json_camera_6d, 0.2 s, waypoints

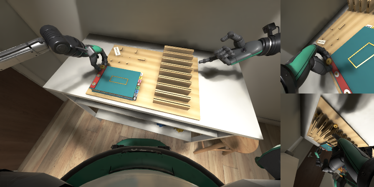R 290 -191 393, -94 -31 -12, -26 44 86, 56, tips 17 21 106, 27 143 97, 6 40 64, -10 38 59, -21 38 54. L -198 -141 516, 1 50 86, -38 80 -46, 27, tips 15 -26 124, 23 -68 125, 6 -68 125, -10 -40 61, -22 -40 55. Base. Head 1 52. Camera 446, 0 -49 -87
{"right": {"position": [0.290, -0.191, 0.393], "rotation": [0.216, -0.840, 0.497, -0.255, 0.443, 0.860], "gripper": 0.056, "thumb": [0.017, 0.021, 0.106], "index": [0.027, 0.143, 0.097], "middle": [0.006, 0.040, 0.064], "ring": [-0.010, 0.038, 0.059], "little": [-0.021, 0.038, 0.054]}, "left": {"position": [-0.198, -0.141, 0.516], "rotation": [0.923, 0.329, -0.199, -0.384, 0.800, -0.461], "gripper": 0.027, "thumb": [0.015, -0.026, 0.124], "index": [0.023, -0.068, 0.125], "middle": [0.006, -0.068, 0.125], "ring": [-0.010, -0.040, 0.061], "little": [-0.022, -0.040, 0.055]}, "base": [0.000, 0.000, 0.000], "head": [0.024, 0.915]}

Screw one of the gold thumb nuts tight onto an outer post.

{"right": {"position": [0.290, -0.191, 0.393], "rotation": [0.216, -0.840, 0.497, -0.255, 0.443, 0.860], "gripper": 0.056, "thumb": [0.017, 0.021, 0.106], "index": [0.027, 0.143, 0.097], "middle": [0.005, 0.040, 0.065], "ring": [-0.010, 0.038, 0.060], "little": [-0.021, 0.038, 0.055]}, "left": {"position": [-0.197, -0.142, 0.518], "rotation": [0.819, -0.502, 0.278, 0.574, 0.715, -0.399], "gripper": 0.027, "thumb": [0.015, -0.026, 0.124], "index": [0.024, -0.067, 0.125], "middle": [0.006, -0.069, 0.125], "ring": [-0.010, -0.040, 0.066], "little": [-0.021, -0.039, 0.059]}, "base": [0.000, 0.000, 0.000], "head": [0.025, 0.914]}
